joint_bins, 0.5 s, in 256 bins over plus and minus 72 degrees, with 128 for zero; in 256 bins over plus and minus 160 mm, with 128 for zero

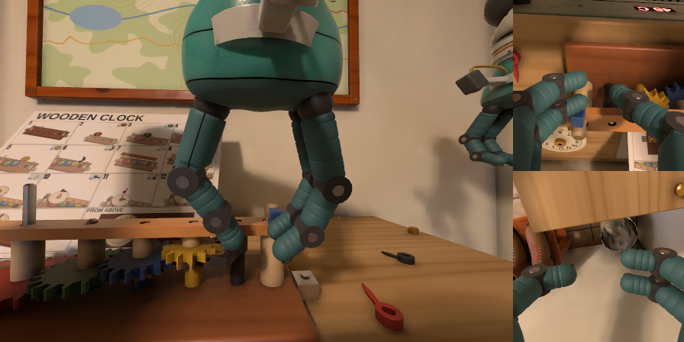R joints 83 94 -50 104 -73 105 -138, 400 -390 135, 0 0 -100, 99 -12 0, 34, tips 0 -26 130, 12 25 131, -12 25 131. L joints 120 38 -77 122 98 -86 19, 324 -15 81, 26 1 -97, 1 100 1, 19, tips 0 18 145, 12 -18 146, -12 -17 146. Torso joints 474. Base. Camera 196 -6 123, 100 -6 2, -6 -100 0

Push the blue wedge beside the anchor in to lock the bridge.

128 128 128 128 128 128 128 69 128 128 128 128 128 128 128 128 128 127 128 128 128 127 128 127 41 128 128 128 128 128 128 128 127 129 128 128 128 128
